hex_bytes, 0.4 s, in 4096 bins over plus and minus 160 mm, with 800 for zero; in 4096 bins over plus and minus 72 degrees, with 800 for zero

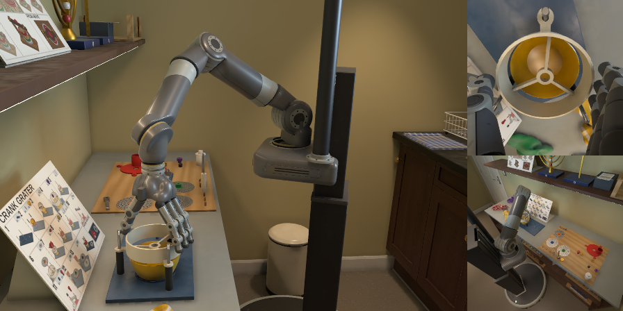R -199 543 1075, 0 100 -1, 93 0 -36, 152, tips 0 -93 175, 30 90 179, 0 91 178, -30 90 178. Base. Camera 672, 1 28 96, 100 -3 0

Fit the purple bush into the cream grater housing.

7FF7FB6D6800800800000800800800800800800800800800800800800800800800
